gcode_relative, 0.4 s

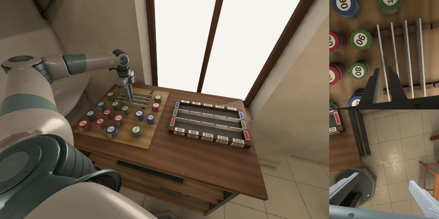R 473 -338 284, 0 0 -100, 0 -100 0, 128. L 518 590 67, 0 0 -100, 93 36 0, 20. Base. Head 35 43. Camera 122 48 579, 59 41 -69, 57 -82 0

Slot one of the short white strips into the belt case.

T2 G91 G1 X-0.5 Y1.5 Z-29.3
